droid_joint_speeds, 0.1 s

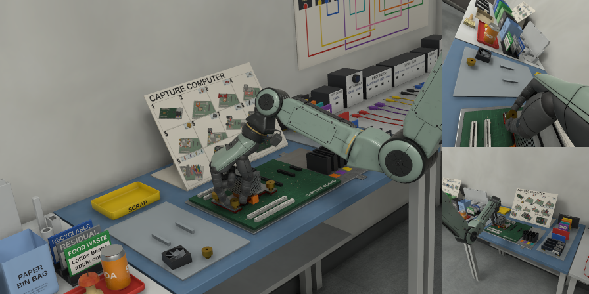R joints -12 20 90 23 -81 -40, 638 208 854, 1 -2 -100, 59 80 -1, 10, tips 20 35 149, 21 74 150, 8 54 84, -14 50 75. Torso joints 658. Base. Camera -389 1007 1493, 74 -56 -36, -63 -76 -11

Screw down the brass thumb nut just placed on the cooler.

[0.00, 0.00, -0.01, 0.00, 0.00, 0.00, 0.87, 0.008, -0.013, 0.011, 0.006, 0.016, 0.002, 0.000, 0.000, 0.000, 0.000, 0.000, 0.000, 0.000, 0.000, 0.000, 0.00]
